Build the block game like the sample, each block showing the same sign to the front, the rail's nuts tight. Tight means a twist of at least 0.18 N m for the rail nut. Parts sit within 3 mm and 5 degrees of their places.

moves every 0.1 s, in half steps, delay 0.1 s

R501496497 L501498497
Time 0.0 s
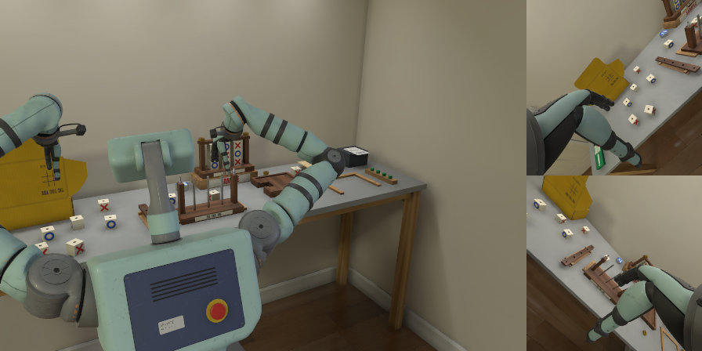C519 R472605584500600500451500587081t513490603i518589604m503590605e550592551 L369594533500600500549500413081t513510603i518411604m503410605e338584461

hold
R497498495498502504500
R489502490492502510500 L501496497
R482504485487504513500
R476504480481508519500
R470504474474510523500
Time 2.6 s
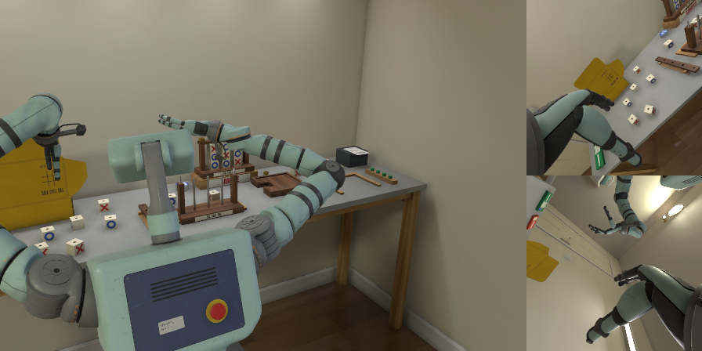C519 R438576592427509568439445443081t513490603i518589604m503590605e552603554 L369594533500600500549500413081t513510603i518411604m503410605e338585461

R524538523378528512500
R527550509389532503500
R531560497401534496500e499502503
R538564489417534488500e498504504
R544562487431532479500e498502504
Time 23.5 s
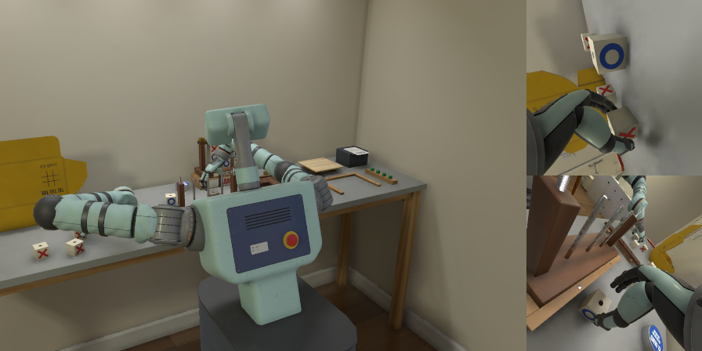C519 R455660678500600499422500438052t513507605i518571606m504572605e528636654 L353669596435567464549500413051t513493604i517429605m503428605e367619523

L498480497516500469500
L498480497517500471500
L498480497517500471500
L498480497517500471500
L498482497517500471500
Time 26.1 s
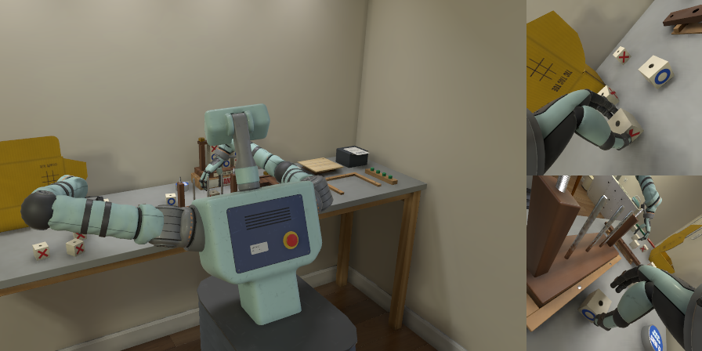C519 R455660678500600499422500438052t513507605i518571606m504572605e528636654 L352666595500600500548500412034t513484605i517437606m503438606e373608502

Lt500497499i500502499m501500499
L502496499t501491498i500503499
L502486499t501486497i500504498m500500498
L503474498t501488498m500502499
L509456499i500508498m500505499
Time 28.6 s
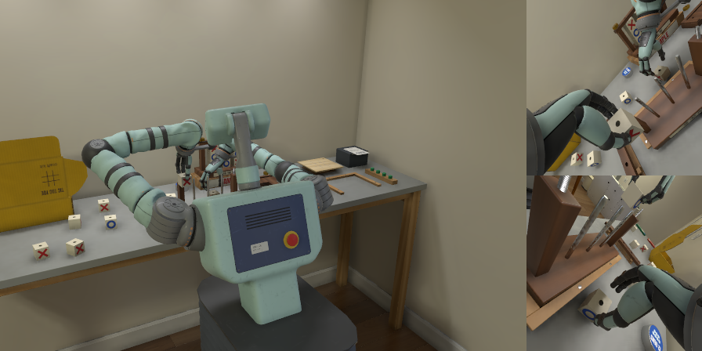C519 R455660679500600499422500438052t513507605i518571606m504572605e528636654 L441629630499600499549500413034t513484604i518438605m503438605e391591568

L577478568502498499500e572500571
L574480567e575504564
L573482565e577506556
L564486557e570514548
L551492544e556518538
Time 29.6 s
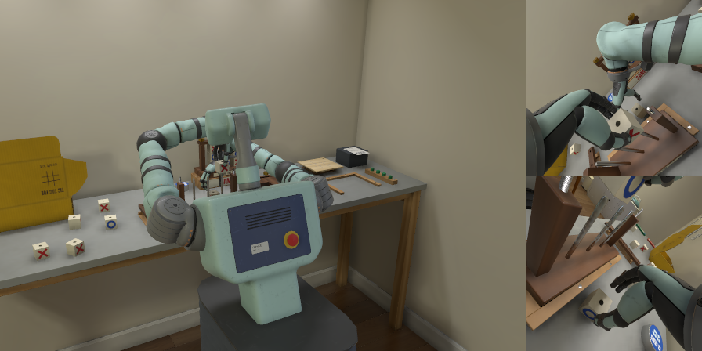C519 R455660679500600499422499438052t513507605i518571606m504572605e528636654 L467627654499600499550500413034t513484604i518438605m503438605e419592588

L498498497502500499500
hold
hold
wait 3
L497496495
hold
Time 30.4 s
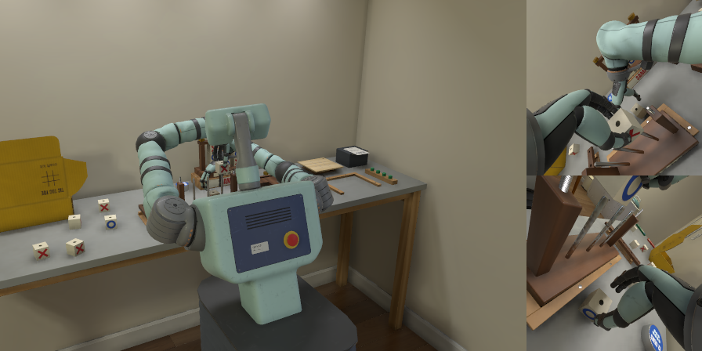C519 R455660679500600499422499438052t513507605i518571606m504572605e528636654 L466627654500600500550500413034t513484604i518438605m503438605e418592588

L498498497
L498498497
hold
hold
R500508496 L499498498
R500520496 L500502500
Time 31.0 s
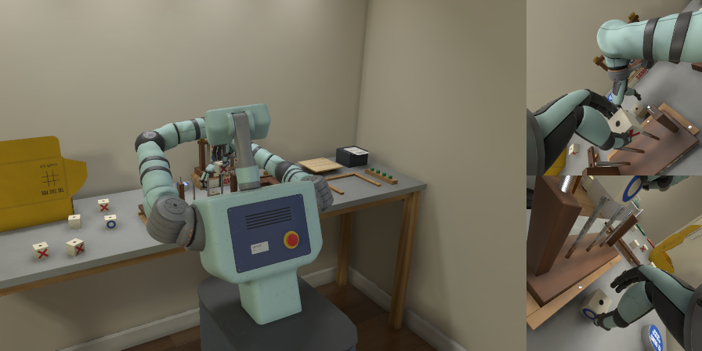C519 R455660679500600499422499438052t513507605i518571606m504572605e528637654 L466627654500600500550500413034t513484604i518438605m503438605e418592588

R500522496 L500510500500502500500
R501520497t500501500i500499500m500498500 L499512498
R501512497t500506500i500494500m500493500 L498506497
R500504496t500511500i500489500m500488500 L500500496
R500500496t500511500i500489500m500488500
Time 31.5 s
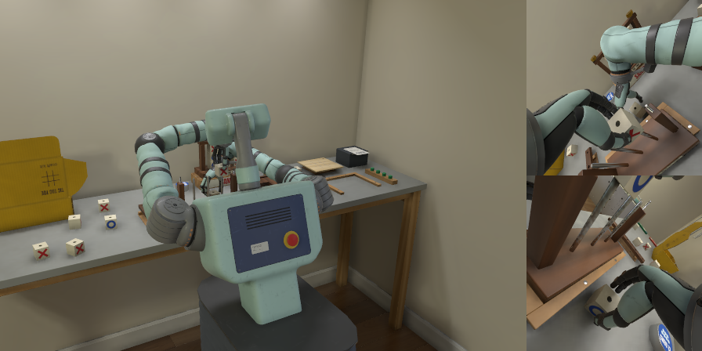C519 R455666678500600499422499438045t513510605i518568606m504567605e528640653 L466630654499600500549500413034t513484604i518438605m503438605e417594589

Rt500511500i500487500m500488500
Rt500501499i500498499m500499499 Lt501488498
Rt500506499i500497499m500500499
Rt501512497i500496498m500499498
Rt501513498i500494499m500497499
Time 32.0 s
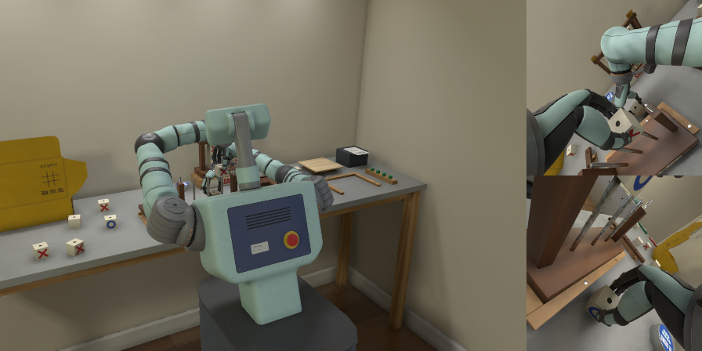C519 R455666678500600499422499438035t513514605i518561606m503561605e528640653 L466630654500600500549500413033t513484604i518438605m503438605e417594589

Rt501513498i500492499m500495499
Rt500512498i499491498
hold
hold
hold
R497496495
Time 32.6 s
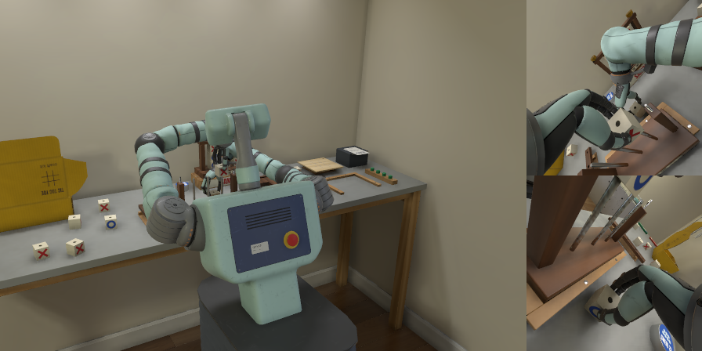C519 R455666678500600499422499438033t513515605i517561605m503561605e528640653 L466630654500600500549500413033t513484604i518438605m503438605e417594589

hold
hold
hold
L501510497
L499526498
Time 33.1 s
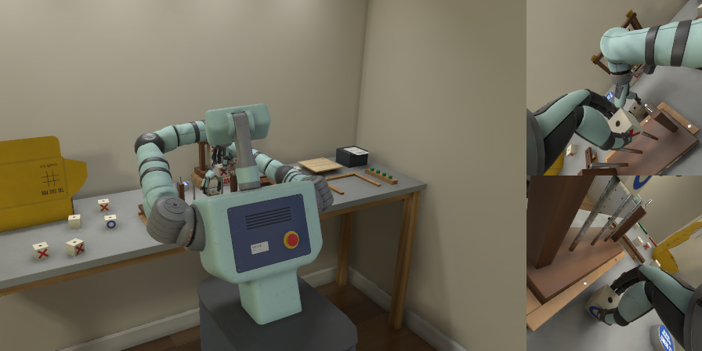C519 R455666678500600499422499438033t513515605i517561605m503561605e528640653 L466630654500600500549500413033t513484604i518438605m503438605e417594589

L499540498
L499550498
L501554497
L501552497
L500548496
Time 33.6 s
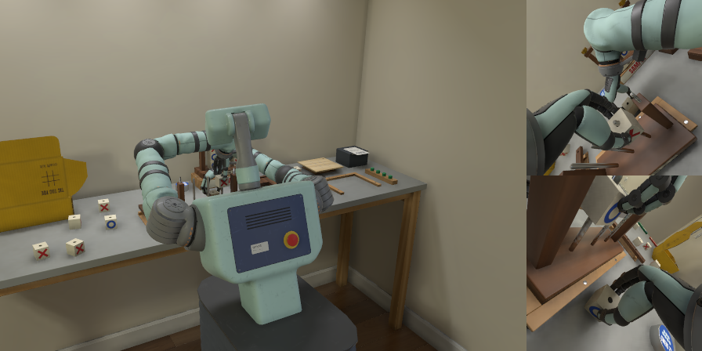C519 R455666678500600499422499438033t513515605i517561605m503561605e528640653 L466644654499600500549500413033t513484604i518438605m503438605e415602591

L500542496
L499530498
L499518498
L500510496
L501504497t501491499i500505500m500503500
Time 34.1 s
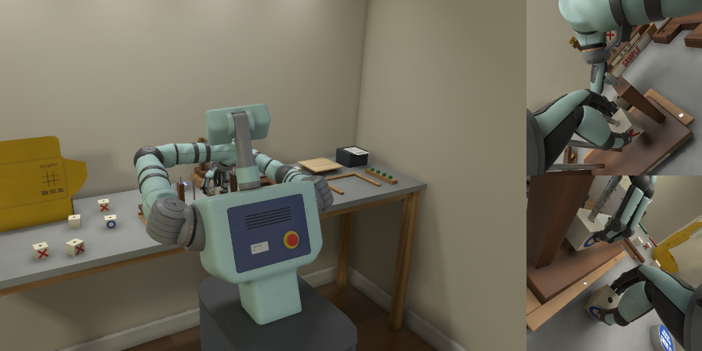C519 R455666678500600499422499438033t513515605i517561605m503561605e528640653 L466653654499600500549500413034t513484604i518438605m503438605e415606592

Lt500497500i500502500m500501500
Lt500501500i500499500m500499500
Lt500501500
Lt500502500i500498500m500498500
Lt500502500i500498500m500497500
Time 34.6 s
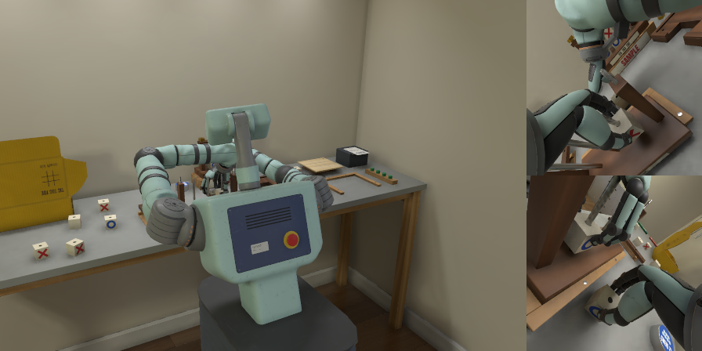C519 R455666678500600499422499438033t513515605i517561605m503561605e528640653 L466654654500600500549500413037t513486605i518436605m503436605e415607592

Lt500505500i500495500m500495500
hold
Lm500497500
hold
hold
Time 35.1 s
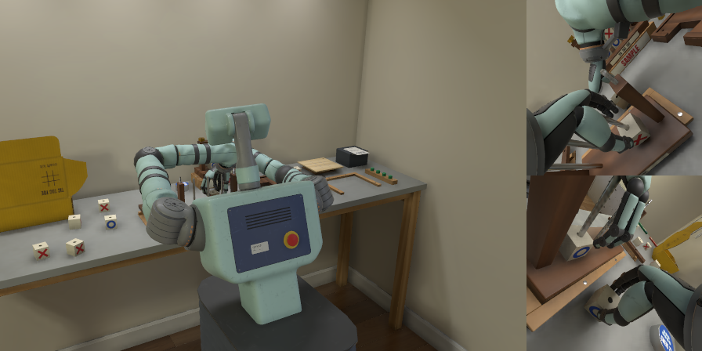C519 R455666678500600499422499438033t513515605i517561605m503561605e528640653 L466654654500600500549500413047t513491605i518431605m503431605e415607592

hold
R501494497 L498494497i500499500
R501486497500502500500 L498482497
R500476496 L501468497
R501470494500510500500 L501452497
R500468493500518500500 L500440496t500502500i500498500m500498500e504480495
R500464488500526500500 L500432496500498500500e505474492
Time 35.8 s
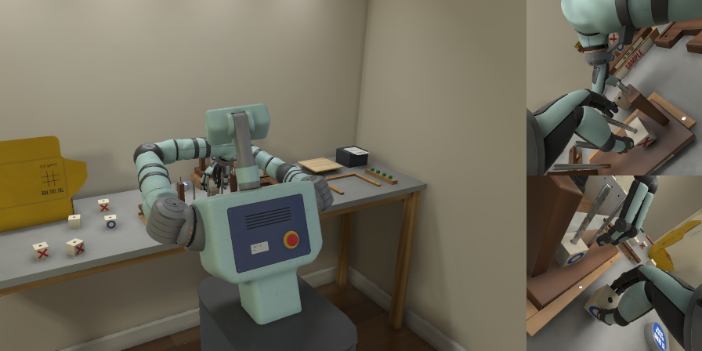C519 R455661678500600499417499444033t513515605i517561605m503561605e530638654 L466644654499600500549500413048t513491605i518430605m503430605e415601591

R500458486500532500500 L497428495e506470491
R501458483500536500500 L484438486500498500500
R499460479500536500500 L467454473500496500500
R498464478500536500500 L446472458500492500500
R498464478500536500500 L428484448500490500500
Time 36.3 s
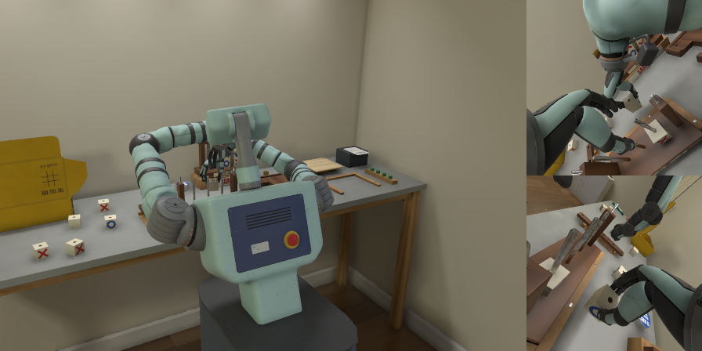C519 R455651674500600500403500475033t513515605i517561605m503561605e538634656 L459630649500600500553500415051t513492605i518429605m503429605e410593585

R498464478500536500500 L418494440500490500500
R498466478500534500500 L414502438498490501500e428504448
R500468477500534500500 L414510438498488501500e429514445
R500468477498536501500 L415514439498488501500
R500468477498536501500 L415514439497488499500
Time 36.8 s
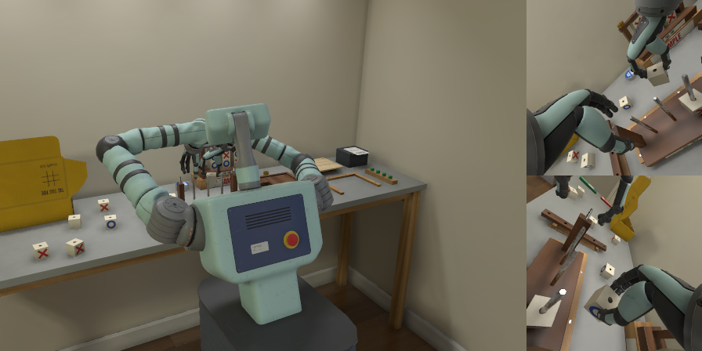C519 R454642668499600499400499510033t513515605i517561605m503561605e544628656 L436632633500600501561501421051t513492605i518429605m503429605e390592568

R500468477500536500500 L415512439497486499500
R499470475500536500500 L416514437498486501500
R499468475500536500500 L416516437498486501500
R499468475500536500500 L415516439498486501500
R500470474500536500500 L415514439500486500500
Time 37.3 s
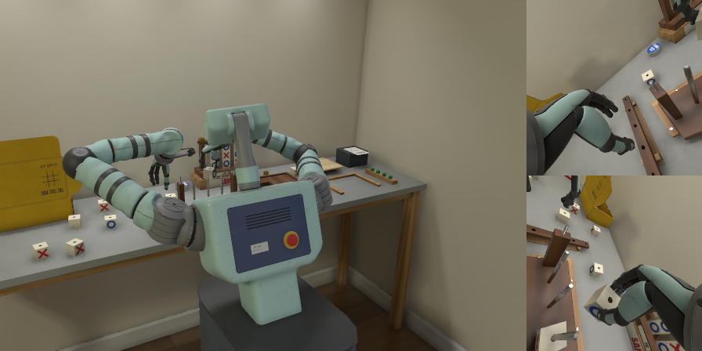C519 R454634662499600500410499543033t513515605i517561605m503561605e544618656 L412637616500600500571500429051t513492605i518429605m503429605e376596545

R500470474500536500500 L418514440500488500500
R499468472499536498500 L420516439498488501500
R501468471499534498500 L422518438498486501500
R501470471500534500500 L423520437498486501500
R499470468500536500500 L425522436498488501500
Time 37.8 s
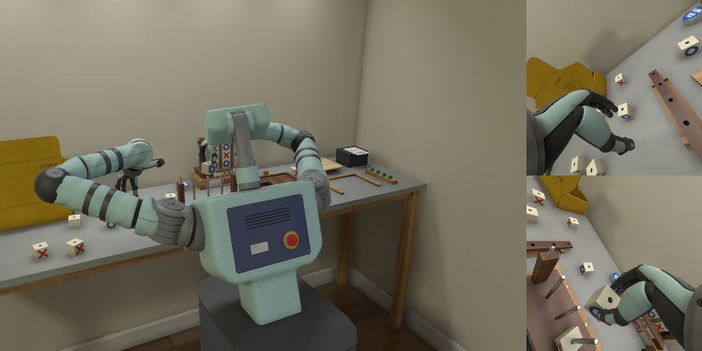C519 R453627654500600500430500571033t513515605i517561605m503561605e540604653 L389642599500600500579500439051t513492605i518429605m503429605e371602518

R501472467500534500500 L425522436500488500500
R500484469500528500500 L426524433500488500500
R501498476500522500500 L430528433498488501500
R503506486500516500500 L433530433498490501500
R504510495500510500500 L435530437501490502500
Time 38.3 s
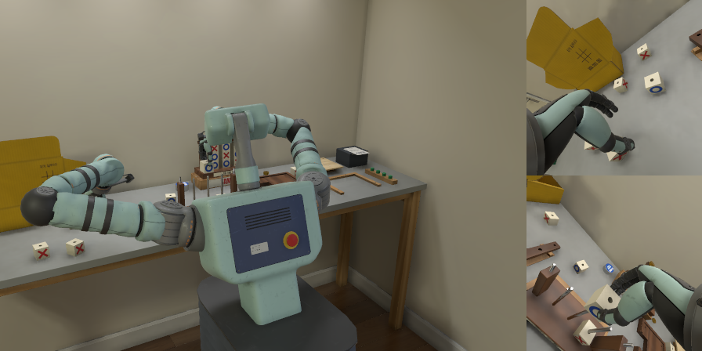C519 R453625647500600500450500586033t513515605i517561605m503561605e536594649 L368651580500600500585499448051t513492605i518429605m503429605e378603493

R503508498 L445530445501490502500
R502504499 L457528456
R502502499 L473524472498496501500
L489520486
L500512496500498500500
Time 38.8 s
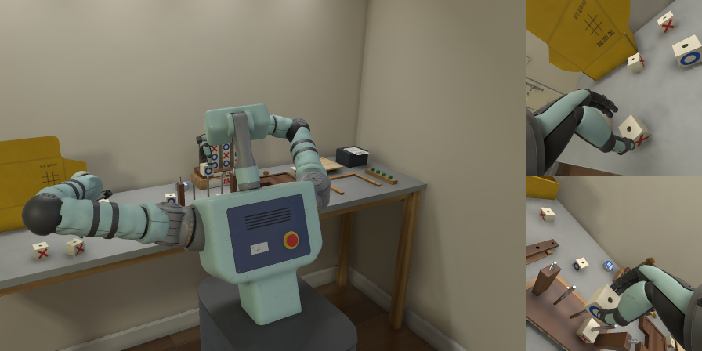C519 R453627647500600500451500587033t513515605i517561605m503561605e536595649 L358659570500600500588500452051t513492605i518429605m503429605e383603484

L503506498
hold
L503498501
hold
hold
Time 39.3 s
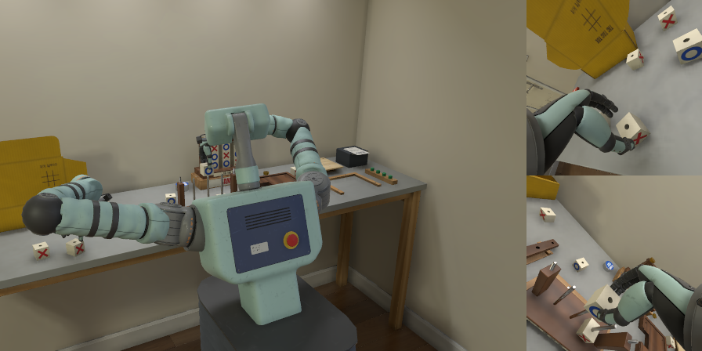C519 R453627647500600500451500587033t513515605i517561605m503561605e536595649 L358661570500600500588500453051t513493605i518429605m503429605e383603484

hold
hold
hold
R504496500 L506494501
R506496501t500512498i500493499m500495498
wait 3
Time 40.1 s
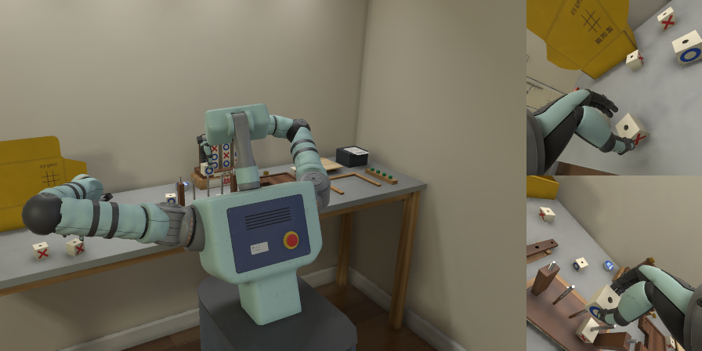C519 R453626648500600500451500587033t512515605i517561606m503561605e536595649 L358660570500600500588500453051t513493605i518429605m503429605e383603485

R504502500 L503510498
R506508499500502500500 L502522496
R506512499 L503522498500502500500
R504512500 L503518498t500497500i500503500m500503500
R504506500 L502510499t500492500i500509500m500509500
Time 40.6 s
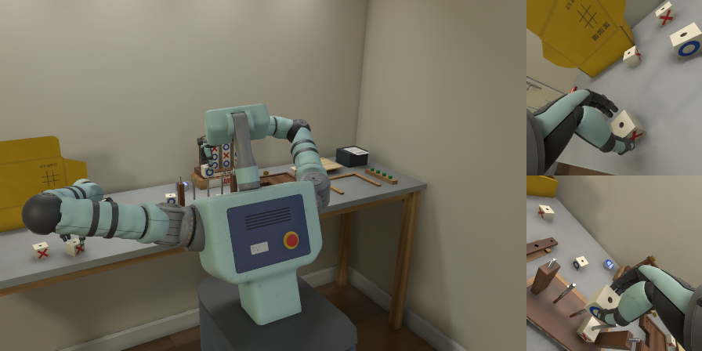C519 R454629648500600500452500588033t512515605i517561606m503561605e536596650 L358665570500600500588500452051t513492605i518429605m503429605e382603485

L502504499t500488500i500512500m500512500
Lt500489500i500512500m500512500
L504498500i500512500m500513500
Lt500497499i499501499m500500499
Lt500491498i499502499m500499498
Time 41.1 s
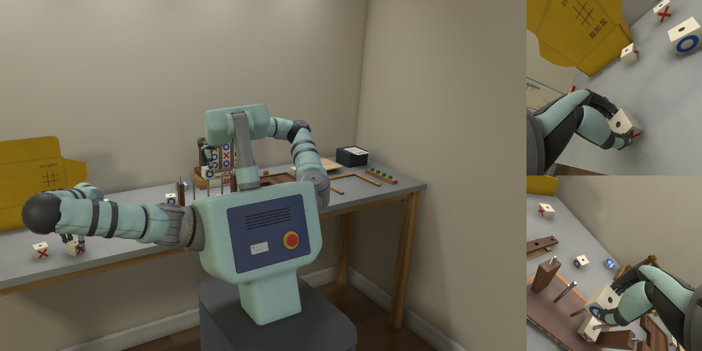C519 R454630648500600500452500588033t512515605i517561606m503561605e536596650 L358667570500600500588500452034t513487605i518440606m503441607e382603486

L502498499t501486497i499503498m500500498
Li500505499
Li500508499m501505499
Lm501506499
R503500498 Lt500489498i500509498
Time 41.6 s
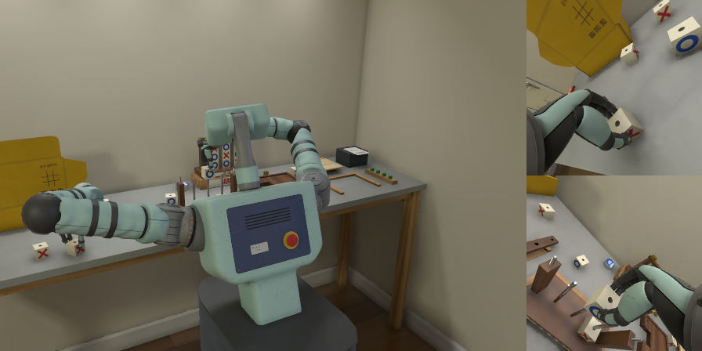C519 R454630648500600500452500588033t512515605i517561606m503561605e536596650 L358667570500600500588500452033t513484604i518438606m504438605e382603486

R502512499
R502524499
R502538496501498502500e497532511
R502550496e497542514 Le495506503
R502554499
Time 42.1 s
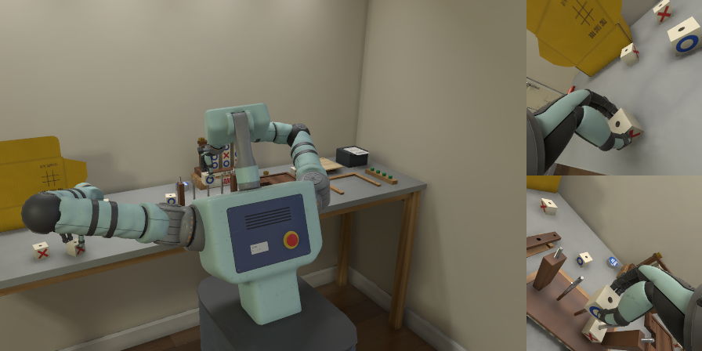C519 R454639647499600501451499587033t512515605i517561606m503561605e536602652 L358667570500600500588500452033t513485604i518439605m504439605e382603486

R503554501
R503548498
R503542498
R502530499
R502518499
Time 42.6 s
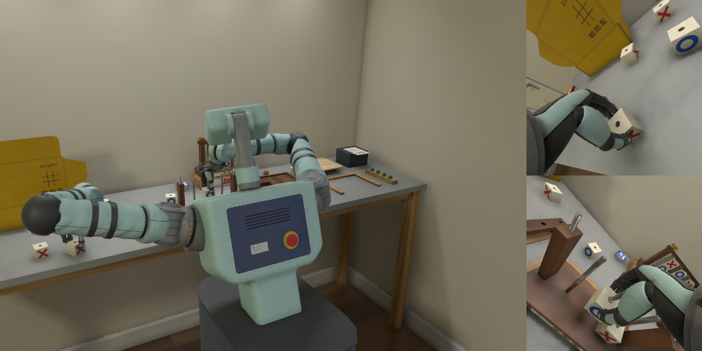C519 R454652647500600501451499587033t512515605i517561606m503561605e536609654 L358667570500600500588500452033t513485604i518439605m504439605e382603486

R503510498 L502486499
R503504498t500509499i500494499m500496499 L504474500
Rt500503500i500498500m500499500 L513460506501502502500
Rt500499500i500501500m500501500 L523448514500504500500
Rt500499500i500502500m500501500 L540440530500506500500
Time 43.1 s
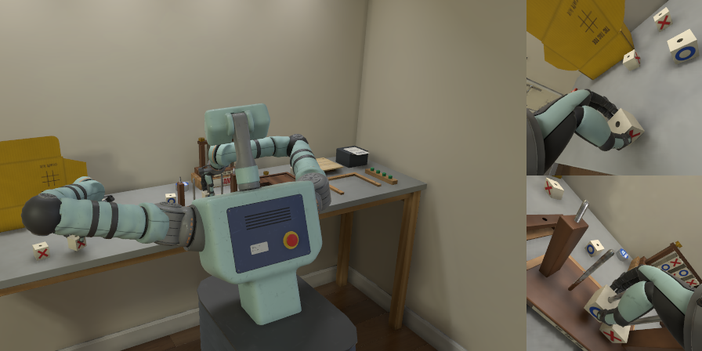C519 R454654647500600501451499587035t512514605i518562606m503562605e536610654 L360659572500600500587500451033t513485604i518439605m504439605e382603485

R503496501t500498500i500502500m500502500 L555440544500510500500
R503484501t500498500i500502500m500502500 L568444552500512500500
R502470499t500495500i500506500m500506500 L574450555500512500500
R502456499t500496500i500506500m500506500 L575456557500512500500
R503444498 L576460559500512500500t502488498i499507499
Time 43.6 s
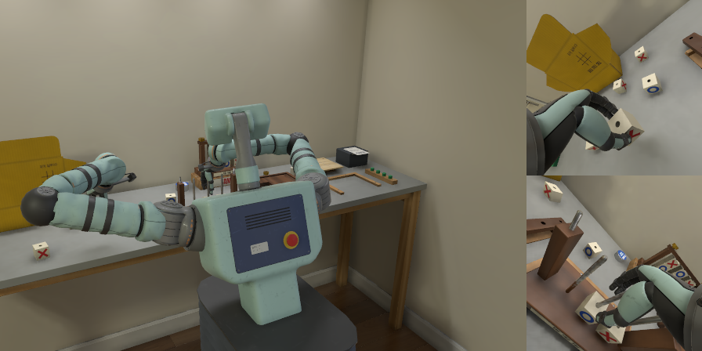C519 R454648647499600501451499587046t512510605i518568606m503568605e536607653 L378645586500600500581500442033t513485604i518439605m504439605e375603501

R503438498 L579462559500512500500e478490598
R504438500 L579462559500512500500e488484602
R512450504500496500500 L579460559500512500500
R521468511500490500500 L579462559502514499500
R536482520500484500500 L579462559502514499500
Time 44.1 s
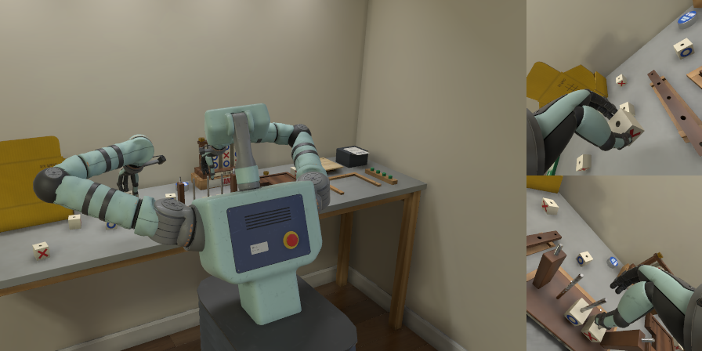C519 R456635649500600501448499585048t512509605i518569606m503569605e539600652 L399635603499600500574500432033t514485604i517439605m504439605e372599528

R548492529500476500500 L579462559502514499500
R559498534500470500500 L579462559500514500500
R564502538500468500500 L579462559500514500500
R563504537500466500500e577550499 L579462559502512499500
R560504536500466500500 L575464557502512499500
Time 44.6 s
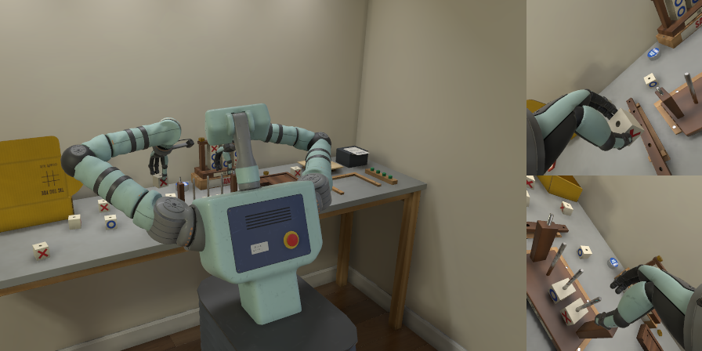C519 R471635659499600500426499567048t512509605i518569606m503570605e560610653 L421625621500600499565499424033t514485604i517439605m504439605e381591553

R560504536500466500500 L574464558503514501500t499488498i500507499m499504499
R560506536500466500500 L576464559503514501500
R560506536500468500500 L578468558502512499500e560498574
R556504534499472498500 L576476559502510499500
R542502526501478497500 L570490556502510499500
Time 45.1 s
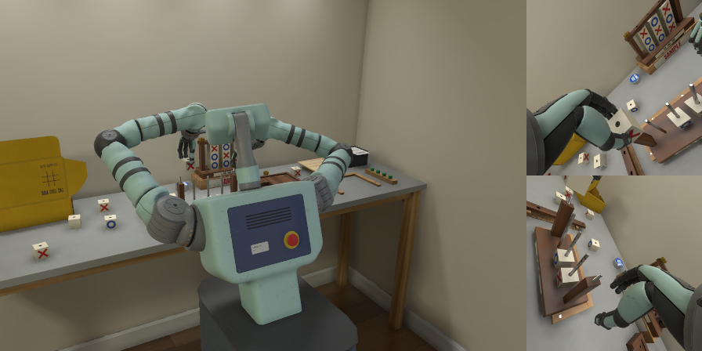C519 R487637669499600499409499542048t512509605i518569606m503570605e578617648 L443617638499600499555499417033t513485604i518439606m503439605e398587572

R529500517502486499500 L563504548502510499500
R514498508500494500500 L544522534502508499500
R504498500500498500500 L527534521502506499500
L512532509
L503526501502502499500
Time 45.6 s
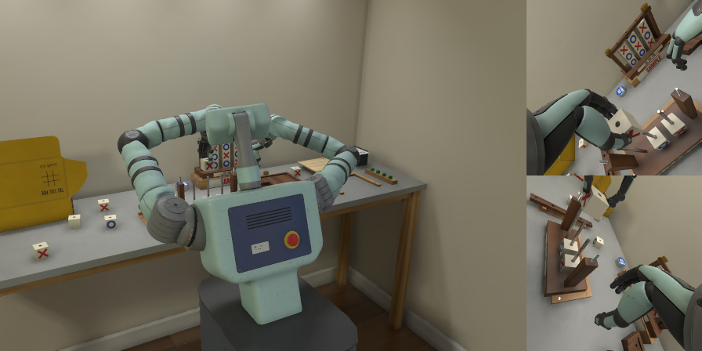C519 R492638672499600500407499536048t512509605i518569606m503570605e581618646 L454624647500600499550499413033t513485604i518439606m503439606e407591582

R498496497 L499516498
L499508498
hold
hold
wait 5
R497496495 L497498495
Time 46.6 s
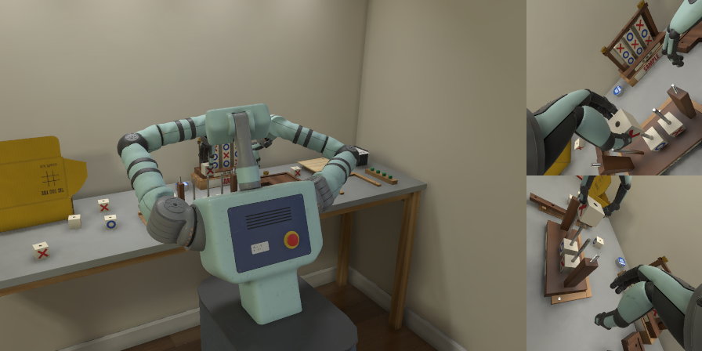C519 R492638672499600500407499536048t512509605i518569606m503570605e581618646 L454627648500600499549500413033t513485604i518439606m503439606e406593582

L496498493
hold
hold
hold
L499500498
L499504498
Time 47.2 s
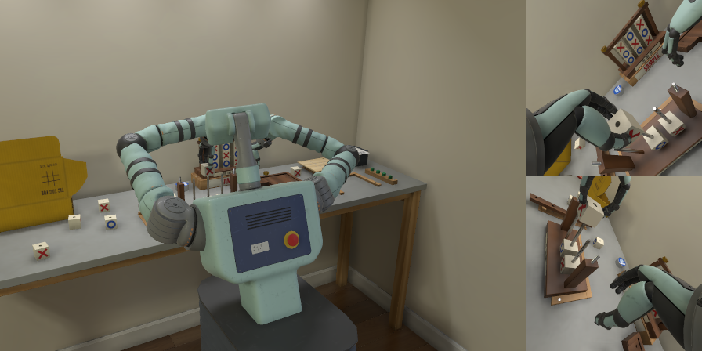C519 R491638672499600500407499536048t512509605i518569606m503570605e581618646 L454627647500600499549500413033t513485604i518439606m503439606e405593582

L499508498500502500500
L500512496
L500508496
hold
hold
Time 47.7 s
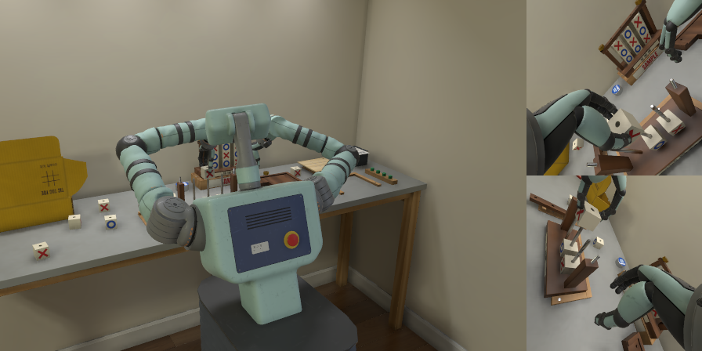C519 R491638672499600500407499536048t512509605i518569606m503570605e581618646 L454630647500600499549499413033t513485604i518439606m503439606e405594582

hold
L500512496
L500530496e494526509
L498544497e491540512
L498556497
L500556496
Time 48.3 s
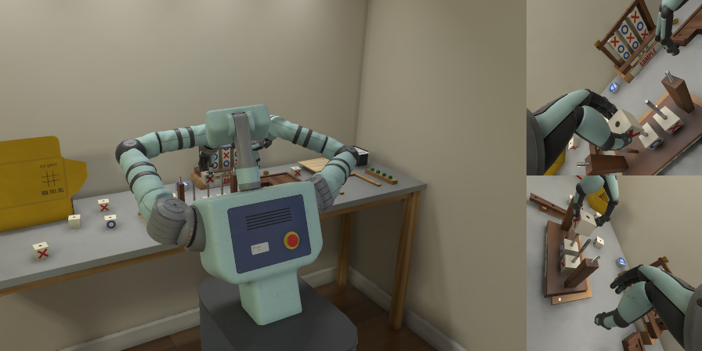C519 R491638672499600500407499536048t512509605i518569606m503570605e581617646 L454638648500600499549500413033t513485604i518439606m503439606e403601584

L500554496
L500538496
L500524496
L500512496
L500506496t500491499i500506499m501504499
